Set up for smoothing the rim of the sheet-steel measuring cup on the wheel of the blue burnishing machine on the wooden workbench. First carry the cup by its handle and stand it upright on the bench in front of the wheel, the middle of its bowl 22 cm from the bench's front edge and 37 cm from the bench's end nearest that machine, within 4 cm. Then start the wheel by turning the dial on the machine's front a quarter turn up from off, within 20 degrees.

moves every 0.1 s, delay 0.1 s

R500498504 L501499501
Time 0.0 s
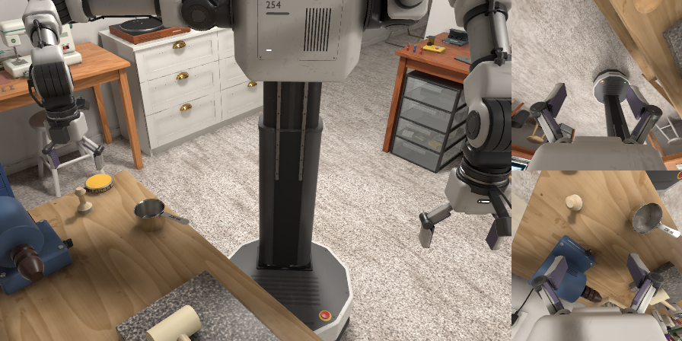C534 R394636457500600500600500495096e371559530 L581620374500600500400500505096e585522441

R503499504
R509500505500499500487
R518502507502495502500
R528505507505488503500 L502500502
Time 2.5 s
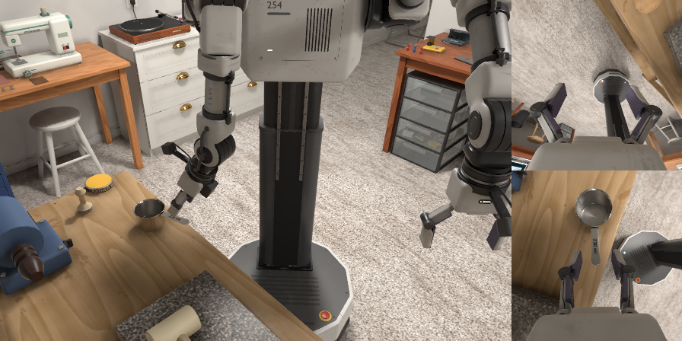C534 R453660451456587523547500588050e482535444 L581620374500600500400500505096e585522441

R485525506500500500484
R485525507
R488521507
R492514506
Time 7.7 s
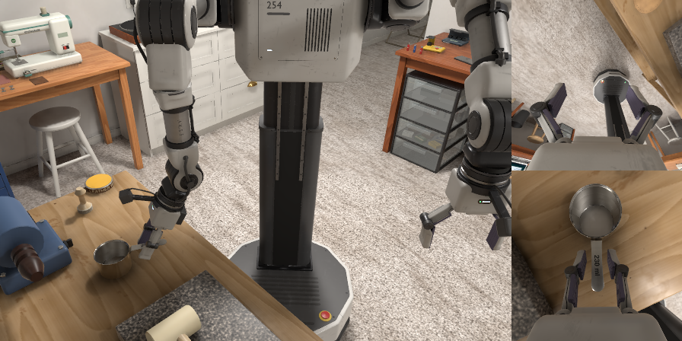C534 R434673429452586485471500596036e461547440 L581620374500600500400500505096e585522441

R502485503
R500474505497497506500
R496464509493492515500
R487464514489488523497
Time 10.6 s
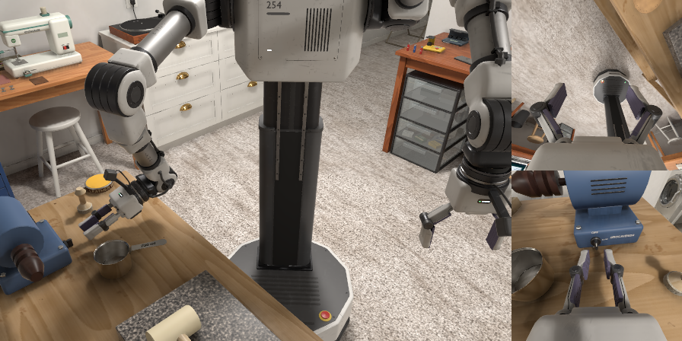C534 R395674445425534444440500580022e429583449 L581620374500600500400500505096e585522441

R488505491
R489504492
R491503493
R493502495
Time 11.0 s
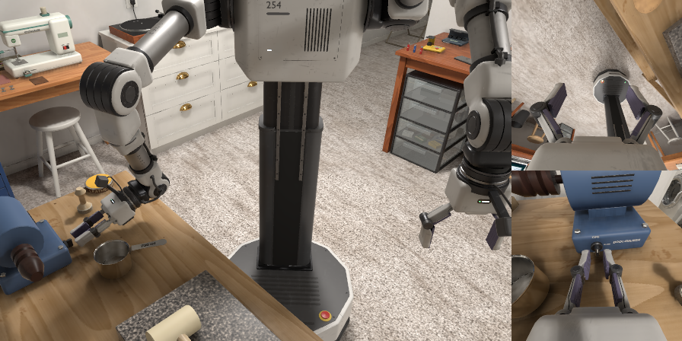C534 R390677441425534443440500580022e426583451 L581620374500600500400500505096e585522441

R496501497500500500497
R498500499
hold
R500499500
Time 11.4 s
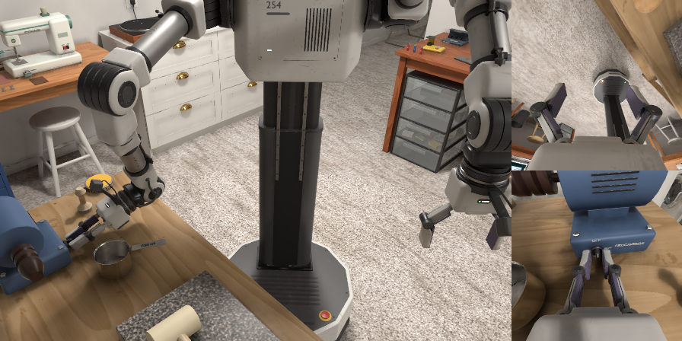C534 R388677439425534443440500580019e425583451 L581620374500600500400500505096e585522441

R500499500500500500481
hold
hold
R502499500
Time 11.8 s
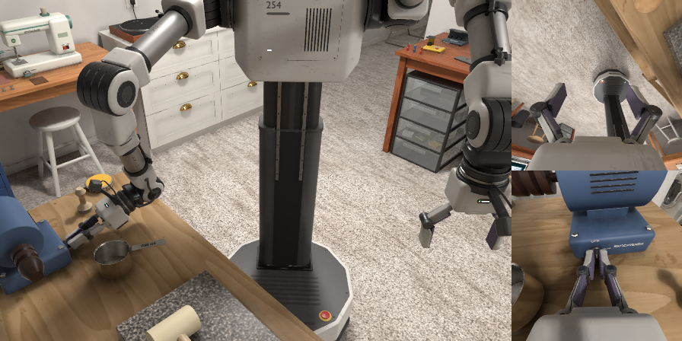C534 R388678439425534443439500580008e425583451 L581620374500600500400500505096e585522441

R502499500497501498500
R502499500487506490500
R502499500475512481500
R502499500466516474500
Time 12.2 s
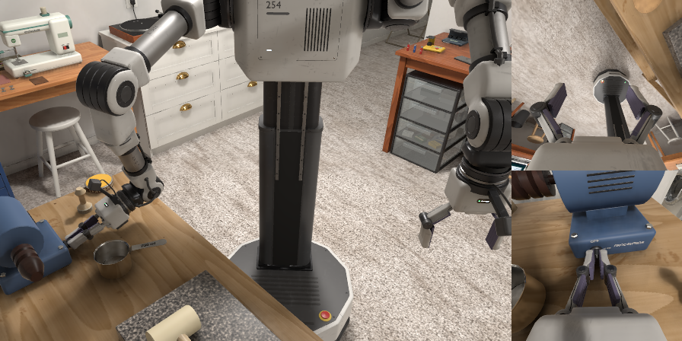C534 R388678439426534443443514581008e424583451 L581620375500600500400500505096e585522441

R502499500462518470500
R502498500460519469500
R502498500461520469500
R502498500462519470500
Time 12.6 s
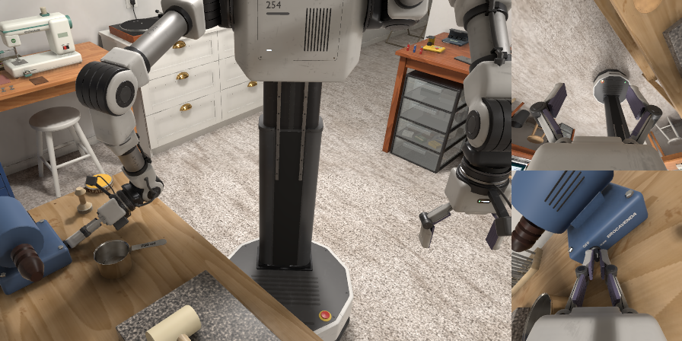C534 R388678439426534442474565571010e424583451 L581620374500600500400500505096e585522441

R502498501465517473500
R502498501472514478500
R502498501479511483500
R502498501488507490500
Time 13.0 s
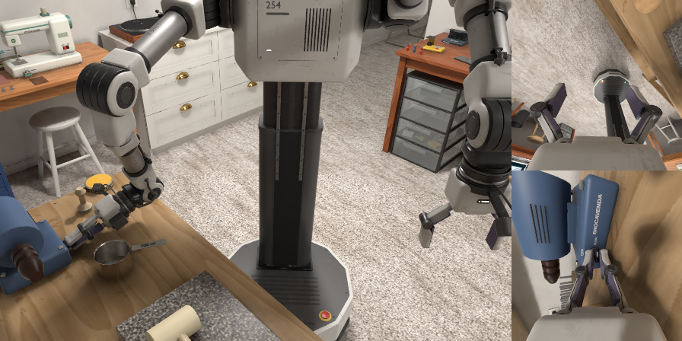C534 R388678439426533442516593533010e425584451 L581620374500600500400500505096e585522441

hold
R501499501
hold
hold
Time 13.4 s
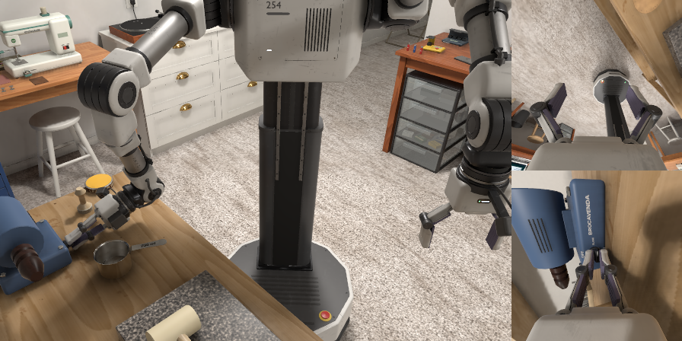C534 R388678439425533443525594522010e425584451 L581620374500600500400500505096e585522441

hold
hold
R502499502501500499510
R503498503501500499507
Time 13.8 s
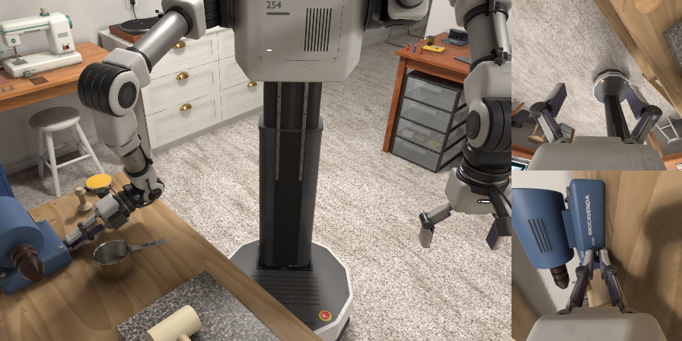C534 R388678439425533443525594522009e425584451 L581620374500600500400500505096e585522441

R507495505
R512492509
R521486516
R528479522499500500524
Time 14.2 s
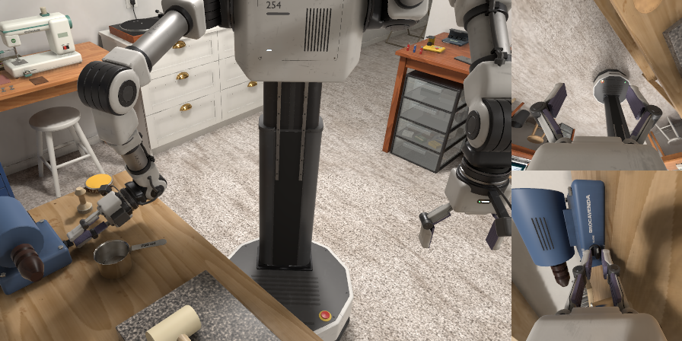C534 R392676442425535443526594523017e427582450 L581620374500600500400500505096e585522441

R531471525
R530465524500500501540
R525464519500500501527
R518467514499500501516
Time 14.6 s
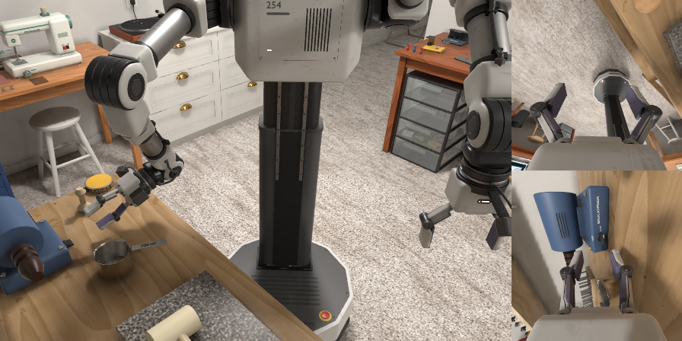C534 R402666450426535443526594523056e432577447 L581620374500600500400500505096e585522441

R511475510
R506484506
R503492503
hold
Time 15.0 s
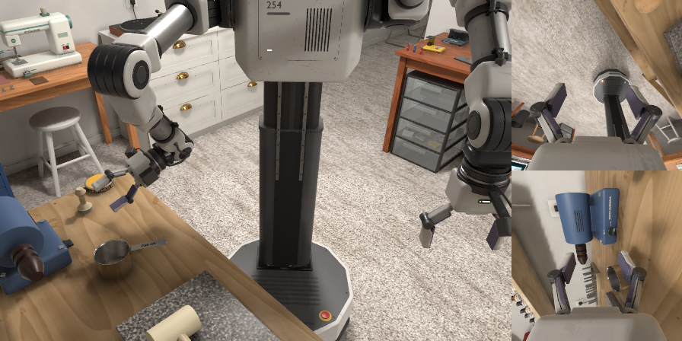C534 R408655454426534443526594522072e434571445 L581620374500600500400500505096e585522441

hold
R500499501
hold
hold
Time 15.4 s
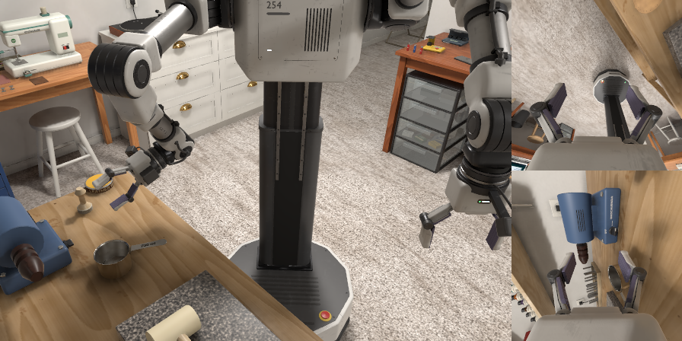C534 R408655454425534443526594522072e435571445 L581620374500600500400500505096e585522441

hold
hold
hold
hold
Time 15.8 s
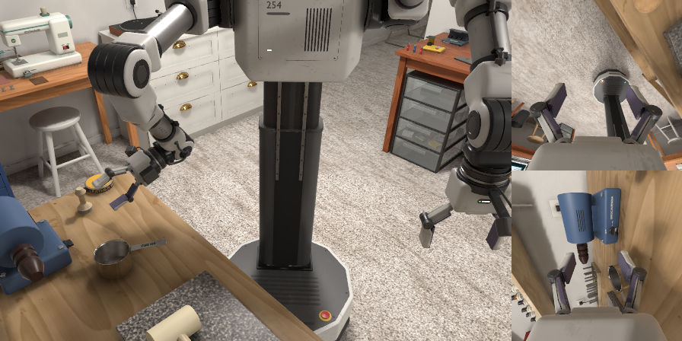C534 R408655454425534443526594522072e435571445 L581620374500600500400500505096e585522441

hold
hold
hold
hold
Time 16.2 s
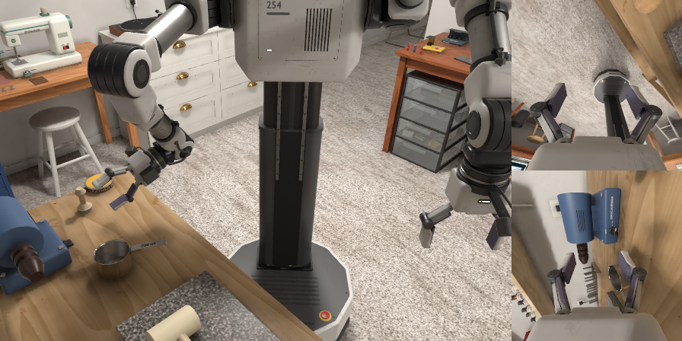C534 R408655454425534443526594522072e435571445 L581620374500600500400500505096e585522441

hold
hold
hold
hold
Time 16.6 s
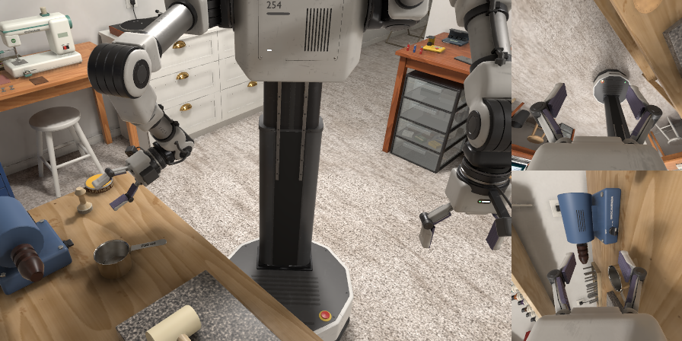C534 R408655454425534443526594522072e435571445 L581620374500600500400500505096e585522441

hold
hold
hold
hold
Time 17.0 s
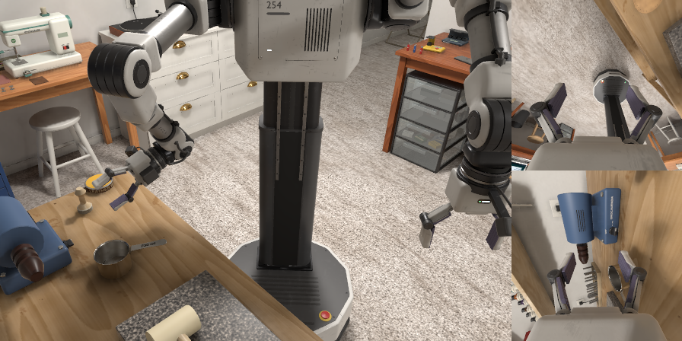C534 R408655454425534443526594522072e435571445 L581620374500600500400500505096e585522441

hold
hold
hold
hold
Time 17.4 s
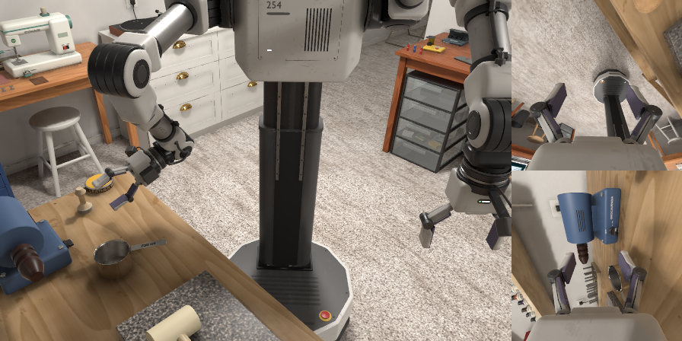C534 R408655454425534443526594522072e435571445 L581620374500600500400500505096e585522441

hold
hold
hold
hold
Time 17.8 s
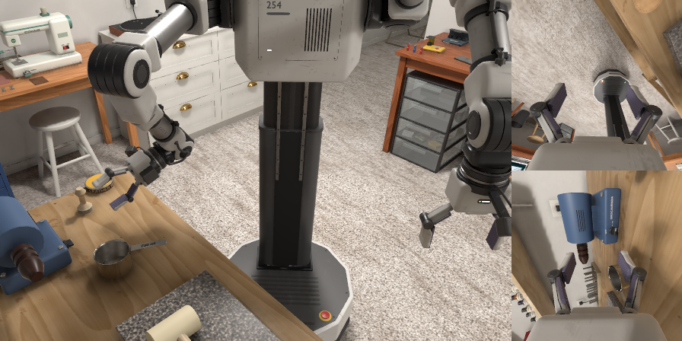C534 R408655454425534443526594522072e435571445 L581620374500600500400500505096e585522441

hold
hold
hold
hold
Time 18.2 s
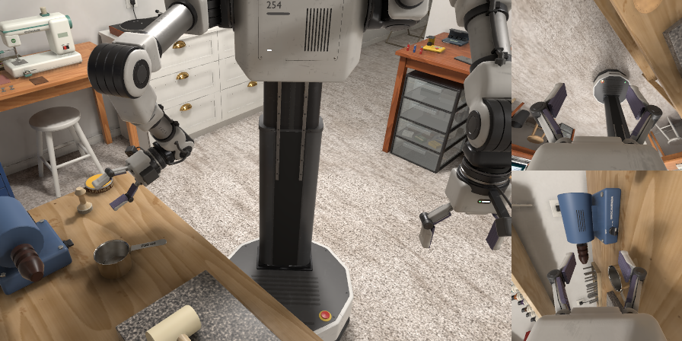C534 R408655454425534443526594522072e435571445 L581620374500600500400500505096e585522441

hold
hold
hold
hold
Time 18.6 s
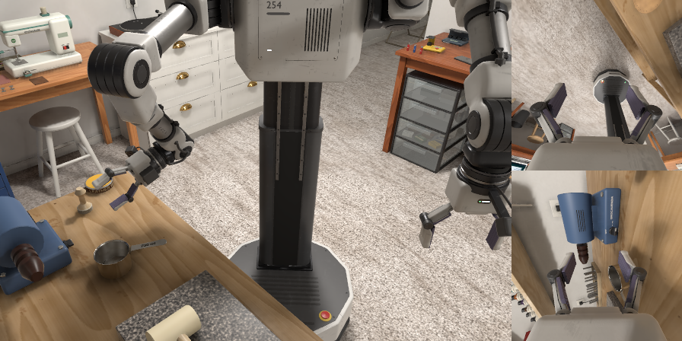C534 R408655454425534443526594522072e435571445 L581620374500600500400500505096e585522441

hold
hold
hold
hold
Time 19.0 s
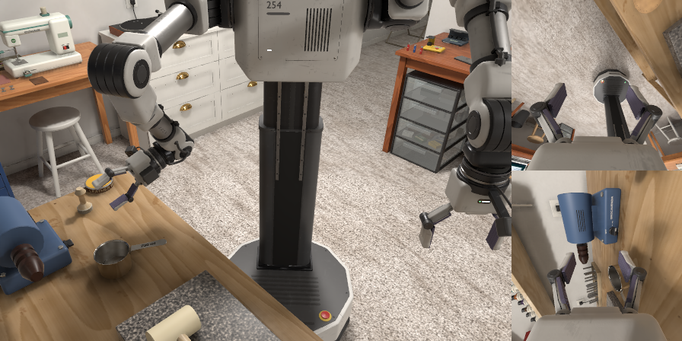C534 R408655454425534443526594522072e435571445 L581620374500600500400500505096e585522441

hold
hold
hold
hold
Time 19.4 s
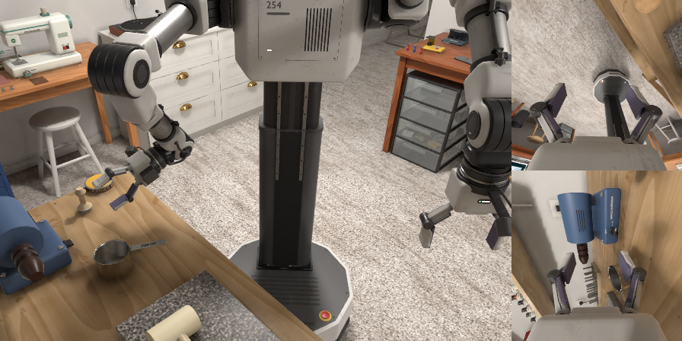C534 R408655454425534443526594522072e435571445 L581620374500600500400500505096e585522441

hold
hold
hold
hold
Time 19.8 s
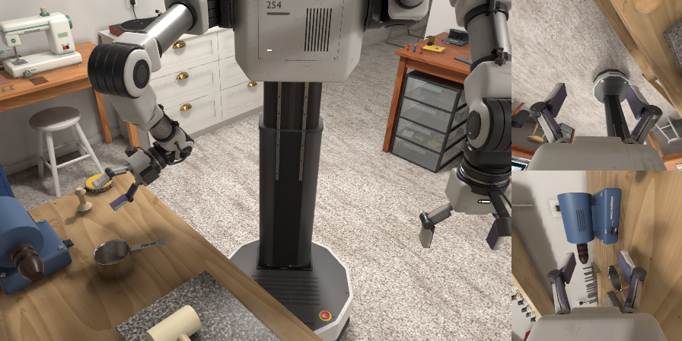C534 R408655454425534443526594522072e435571445 L581620374500600500400500505096e585522441

done
